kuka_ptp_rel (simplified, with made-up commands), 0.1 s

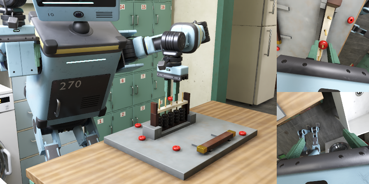R joints 31 128 31 127 139 -89 47, 314 -296 300, 0 0 -100, 0 -100 0, 110. L joints 142 47 -103 114 -75 88 -13, 459 209 152, 0 0 -100, -98 -20 0, 25. Torso joints 374. Base. Camera 1325 -510 476, -81 53 -26, 55 84 1

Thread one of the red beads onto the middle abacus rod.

L: PTP_REL {A1 -0.48, A2 -0.09, A3 -0.21, A4 0.08, A5 -0.52, A6 -0.43, A7 0.15}
L: GRIP(21.4)
